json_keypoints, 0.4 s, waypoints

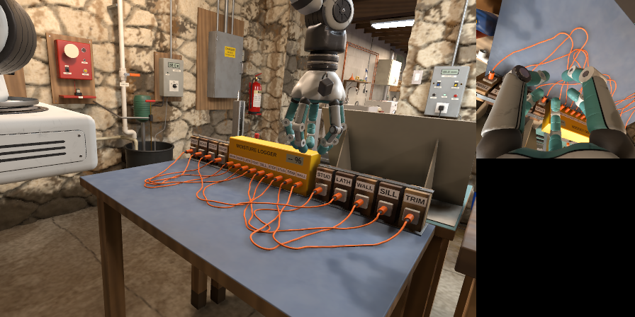R 549 -239 965, 0 1 -100, 35 93 1, 44, tips 0 -30 146, 29 -9 147, 18 24 147, -18 24 146, -29 -10 147. Base. Camera 4 -519 1074, 72 65 -24, 68 -74 6
{"arm": {"points": [549.3, -239.6, 1085.5, 537.9, -268.7, 965.3, 560.6, -208.8, 965.7], "thumb": [0.0, -29.8, 146.5], "index": [28.7, -9.4, 146.6], "middle": [17.8, 24.1, 146.9], "ring": [-17.8, 24.5, 146.3], "little": [-29.0, -9.7, 146.5]}, "base": [0.0, 0.0, 0.000]}

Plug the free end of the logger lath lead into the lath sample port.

{"done": true}
